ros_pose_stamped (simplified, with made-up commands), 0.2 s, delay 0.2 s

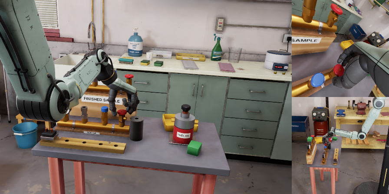R 666 55 108, 0 1 -100, 83 -55 0, 49, tips 19 22 149, 30 90 150, 8 90 150, -13 48 80. Base. Camera -210 -403 530, 87 35 -34, 39 -92 5
pose: {position: {x: 0.6660, y: 0.0555, z: 0.1077}, orientation: {x: -0.881, y: -0.474, z: -0.002, w: 0.002}}
gripper: {position: 0.0487}
thumb: {thumb_x: 0.0195, thumb_y: 0.0220, thumb_z: 0.1486}
index: {index_x: 0.0302, index_y: 0.0897, index_z: 0.1502}
middle: {middle_x: 0.0079, middle_y: 0.0898, middle_z: 0.1495}
ring: {ring_x: -0.0133, ring_y: 0.0483, ring_z: 0.0797}
base: {forward: 0.0000, left: 0.0000, turn_left: 0.000}

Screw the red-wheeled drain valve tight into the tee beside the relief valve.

pose: {position: {x: 0.6803, y: 0.0563, z: 0.1083}, orientation: {x: -0.819, y: -0.574, z: -0.001, w: 0.002}}
gripper: {position: 0.0384}
thumb: {thumb_x: 0.0192, thumb_y: 0.0214, thumb_z: 0.1487}
index: {index_x: 0.0302, index_y: 0.0896, index_z: 0.1502}
ring: {ring_x: -0.0133, ring_y: 0.0483, ring_z: 0.0798}
base: {forward: 0.0001, left: 0.0000, turn_left: 0.000}
